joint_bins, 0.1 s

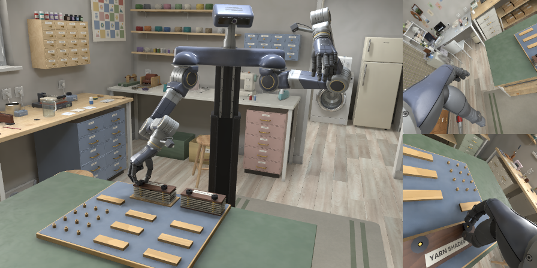R joints 43 40 -61 87 -1 -99 77, 535 -320 914, 1 1 -100, 47 -88 0, 19, tips 14 30 124, 24 64 125, 6 64 125, -10 42 56, -22 41 51. L joints 60 100 -32 91 80 -115 26, 442 324 1332, 0 0 -100, -100 0 0, 96, tips 15 12 123, 21 -106 124, 4 -106 125, -13 -107 122, -28 -104 102. Torso joints 637. Base. Camera 1756 -21 1482, -96 -6 -29, -7 100 3

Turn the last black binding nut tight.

128 128 128 128 128 128 128 62 128 127 128 128 129 128 128 129 128 128 128 128 128 128 128 128 128 128 128 128 128 128 255 128 128 128 128 128 128 128 128 128 128 128 128 128 128 128 128 128 128 128
